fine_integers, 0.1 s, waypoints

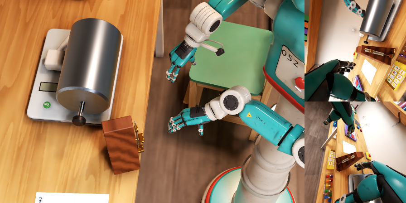R 167 -250 1039, 0 0 -100, 100 0 0, 63, tips 10 -8 81, 16 69 82, 4 70 83, -6 27 44, -14 26 40. L 261 -124 1019, 36 6 -93, -63 75 -20, 63, tips 10 8 81, 14 -69 82, 3 -70 83, -8 -70 80, -19 -69 68. Camera 640 278 2155, -28 -40 -87, -78 62 -4
16713,-24976,103948,-22201,-22198,18,6340,995,-773,8128,1589,6936,8213,427,6983,8273,-622,2676,4359,-1428,2612,3965,26142,-12408,101899,-9952,25952,-1077,6340,995,761,8134,1392,-6943,8211,266,-6974,8270,-828,-7024,8021,-1857,-6865,6761

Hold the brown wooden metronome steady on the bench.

16707,-24925,103910,-22206,-22198,16,6340,982,-761,8133,1544,6941,8211,359,6984,8273,-622,2675,4385,-1419,2620,3966,26995,-14177,101609,-7696,26121,-1315,6340,995,759,8134,1393,-6942,8211,266,-6974,8270,-828,-7024,8021,-1857,-6865,6761
